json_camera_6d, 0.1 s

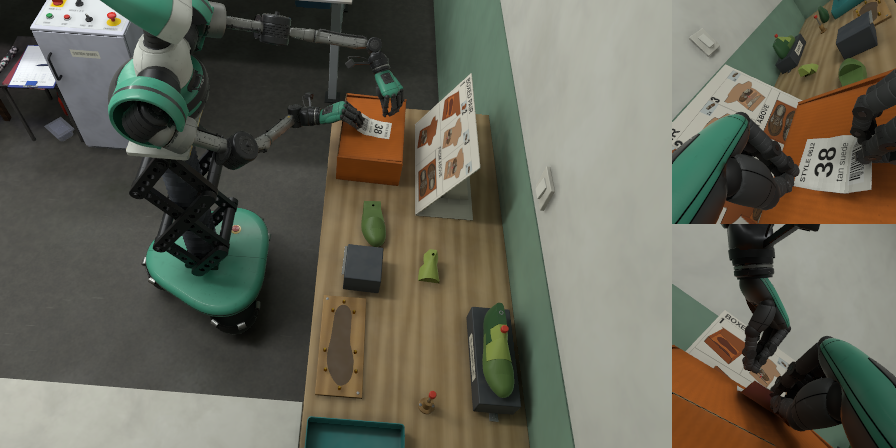R 83 -354 1913, 86 37 35, 50 -44 -75, 0, tips 16 40 124, 22 50 126, 2 50 123, -12 46 120, -28 49 109. L 172 -379 1914, 8 75 66, -42 -57 70, 0, tips 12 -41 123, 22 -46 124, 4 -50 126, -13 -51 121, -27 -53 109. Base. Camera 1513, 4 -57 -82
{"right": {"position": [0.083, -0.354, 1.913], "rotation": [0.121, -0.820, 0.560, 0.497, -0.438, -0.749], "gripper": 0.000, "thumb": [0.016, 0.040, 0.124], "index": [0.022, 0.050, 0.126], "middle": [0.002, 0.050, 0.123], "ring": [-0.012, 0.046, 0.120], "little": [-0.028, 0.049, 0.109]}, "left": {"position": [0.172, -0.379, 1.914], "rotation": [-0.905, 0.331, -0.269, -0.419, -0.575, 0.703], "gripper": 0.000, "thumb": [0.012, -0.041, 0.123], "index": [0.022, -0.046, 0.124], "middle": [0.004, -0.050, 0.126], "ring": [-0.013, -0.051, 0.121], "little": [-0.027, -0.053, 0.109]}, "base": [0.000, 0.000, 0.000]}

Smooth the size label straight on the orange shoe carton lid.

{"right": {"position": [0.083, -0.354, 1.914], "rotation": [0.120, -0.820, 0.560, 0.497, -0.438, -0.749], "gripper": 0.000, "thumb": [0.017, 0.062, 0.115], "index": [0.019, 0.032, 0.117], "middle": [0.004, 0.042, 0.119], "ring": [-0.012, 0.045, 0.120], "little": [-0.028, 0.049, 0.109]}, "left": {"position": [0.165, -0.355, 1.917], "rotation": [-0.913, 0.315, -0.258, -0.401, -0.590, 0.700], "gripper": 0.000, "thumb": [0.013, -0.042, 0.122], "index": [0.022, -0.049, 0.124], "middle": [0.004, -0.049, 0.126], "ring": [-0.013, -0.051, 0.121], "little": [-0.027, -0.053, 0.109]}, "base": [0.000, 0.000, 0.000]}
